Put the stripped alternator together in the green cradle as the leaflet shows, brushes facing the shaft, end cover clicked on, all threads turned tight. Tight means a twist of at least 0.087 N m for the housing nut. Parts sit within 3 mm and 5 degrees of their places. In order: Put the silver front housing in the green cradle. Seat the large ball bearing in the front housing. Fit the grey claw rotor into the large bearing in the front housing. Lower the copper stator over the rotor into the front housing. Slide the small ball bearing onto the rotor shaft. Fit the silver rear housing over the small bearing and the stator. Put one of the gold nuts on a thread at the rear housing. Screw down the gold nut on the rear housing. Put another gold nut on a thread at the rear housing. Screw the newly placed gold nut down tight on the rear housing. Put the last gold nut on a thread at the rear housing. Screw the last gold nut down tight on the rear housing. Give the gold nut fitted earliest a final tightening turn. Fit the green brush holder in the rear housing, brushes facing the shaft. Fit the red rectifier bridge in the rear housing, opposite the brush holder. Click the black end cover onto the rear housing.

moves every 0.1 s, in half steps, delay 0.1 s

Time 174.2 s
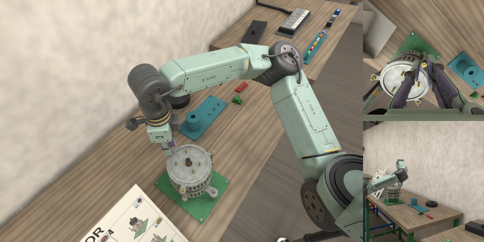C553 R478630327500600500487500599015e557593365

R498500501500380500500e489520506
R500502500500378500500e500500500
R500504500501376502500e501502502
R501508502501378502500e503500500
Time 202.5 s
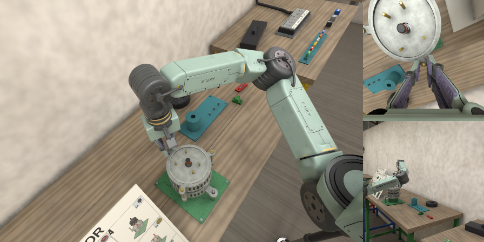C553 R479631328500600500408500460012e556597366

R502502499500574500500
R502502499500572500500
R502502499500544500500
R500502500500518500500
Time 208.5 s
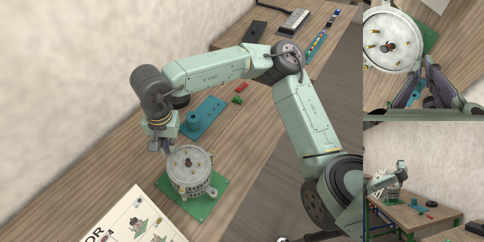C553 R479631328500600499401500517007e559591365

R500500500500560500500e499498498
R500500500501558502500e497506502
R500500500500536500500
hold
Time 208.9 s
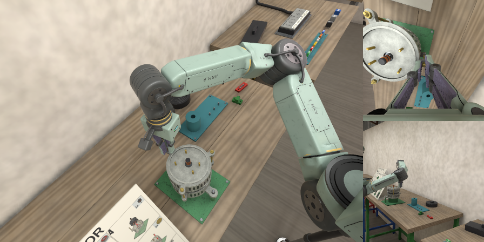C553 R479631328500600500414500550007e559590364

hold
R500500500500502500510
R500500500500502500507
hold
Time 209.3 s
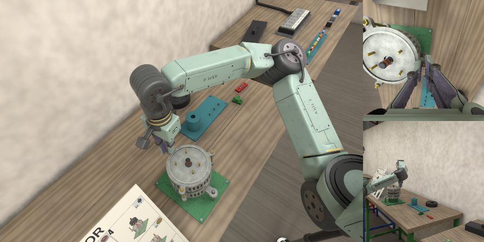C553 R479631328500600499417500556008e559590364

hold
R500500500500500500506
R500488500
R500476500
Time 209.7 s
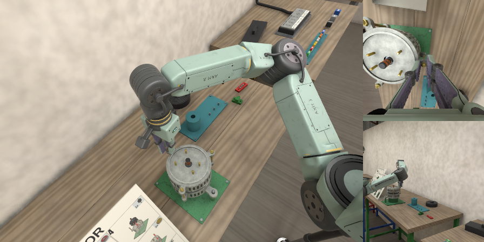C553 R479631328500600499417500556014e559590364

R502474499
R503480500500504500500
R516488498500520500500
R535494496500538500500
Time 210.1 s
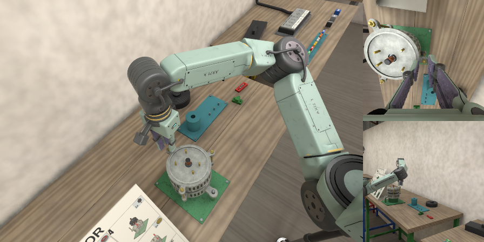C553 R479626328500600499418500557020e559588363

R551498495500552500500e540504510
R558500494500562500500e548506511
R559502496500566500500e550508510
R561500495499568498500e550504507
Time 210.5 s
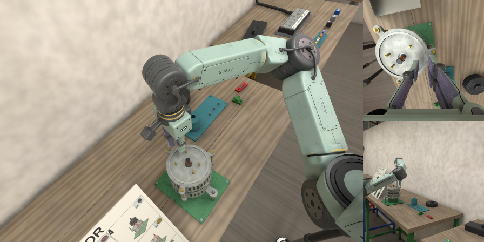C553 R488625327499600500442500581020e568587365

R561500495499568498500e557494500
R561502495499568498500e557496500
R560502493499566498500e552506503
R555504494499562498500e555498497
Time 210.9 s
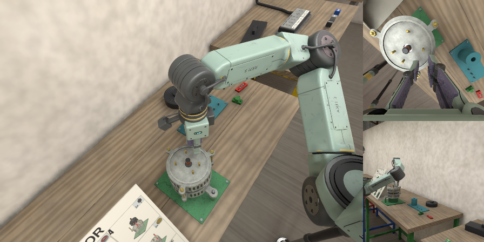C553 R501626326499600500488500599020e580587365

R545506497499550498500e550490490
R530506497499534498500
R514504499500518500500
hold
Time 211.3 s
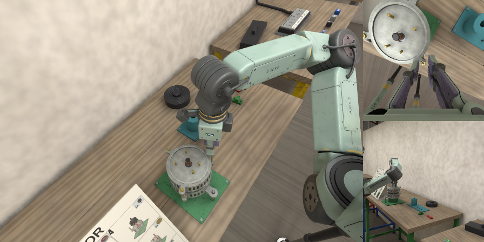C553 R511627325499600500525500597020e590586364

hold
hold
R500508497499490498494
R499518496500482497500
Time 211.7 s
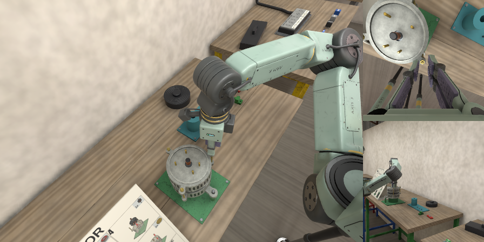C553 R511627325499600500527500596020e591586364

R499520496500484497500
R500516497499492498487
R502510499
R500506500500504500500
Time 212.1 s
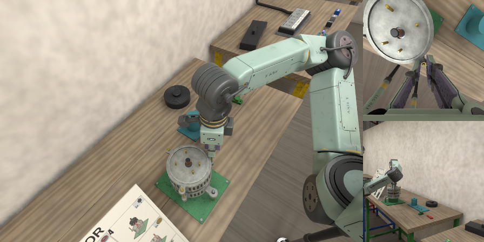C553 R511630324501600500518500598010e589588365

R500504500502530499500e500500500
R500504500500560500500e500502500
R500504500500574500500e498508504
R500504500500572500500e503494498
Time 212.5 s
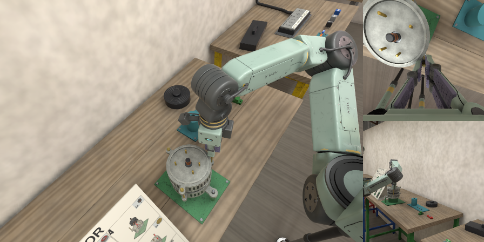C553 R511631324500600499538500593007e589588365

R500504500502548499500
R500504500502520499500
hold
hold
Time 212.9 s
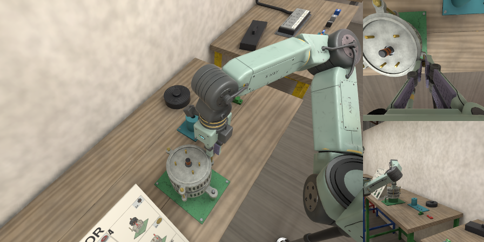C553 R511631324500600500567500574006e590586364

R501502502500530500500e495514506
R501502502500562500500e493520510
R501502502500576500500e498508504
R501502502500574500500e503496498
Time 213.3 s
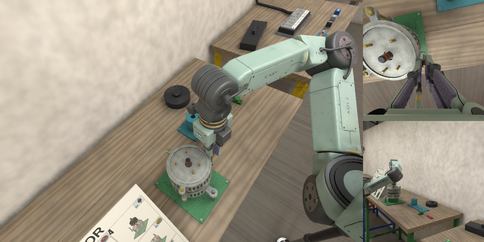C553 R511631324500600500581500559006e589588365

R501502502500548500500
R501502502500520500500
hold
hold
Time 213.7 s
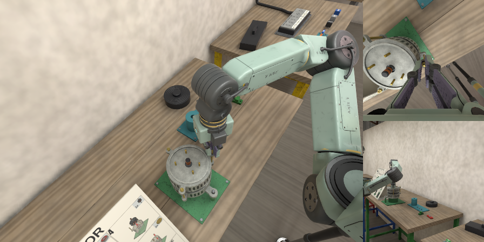C553 R511631324500600499596500529006e589588365

R501502502502526499500e497500500
R501502502502548499500e495504504
R501502502500558500500e497504502
R501502502500556500500e496510505
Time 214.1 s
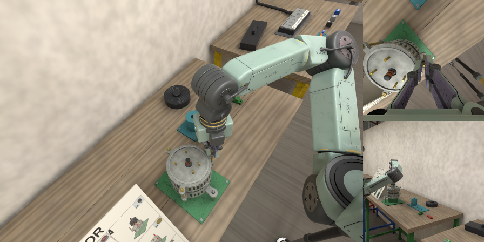C553 R511631324500600500599500513006e589588365

R501502502499538498500
hold
hold
R501502502500530500500e508486491
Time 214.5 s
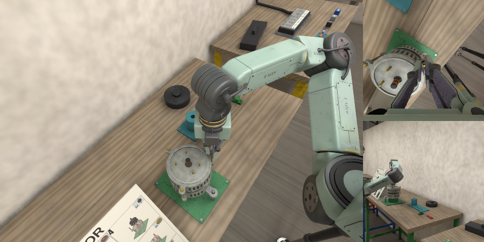C553 R511631324500600499599500487006e588589366

R501502502502558499500e510486493
R501502502502572499500e505490494
R501502502502566499500
R501502502500546500500
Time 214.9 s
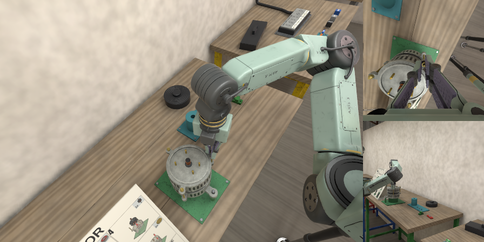C553 R511631324500600500591500458007e589587365

hold
hold
hold
R501502502500504500510
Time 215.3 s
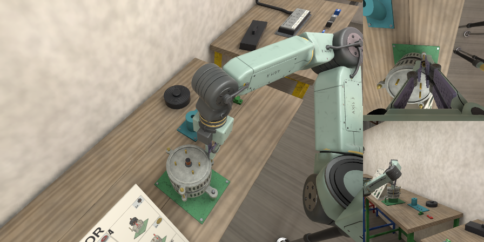C553 R511631324500600500581500441007e591585363

R501502502500504500507
hold
hold
R499494498500500500506
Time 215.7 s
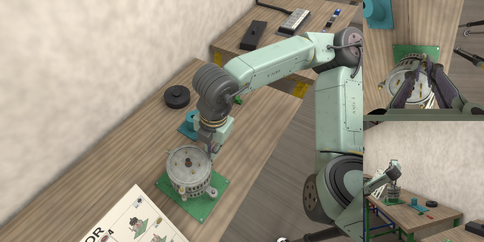C553 R511631324500600500580500440014e592585363

R499482498
R500474500
R500474500
R504486512502488499540e498510507
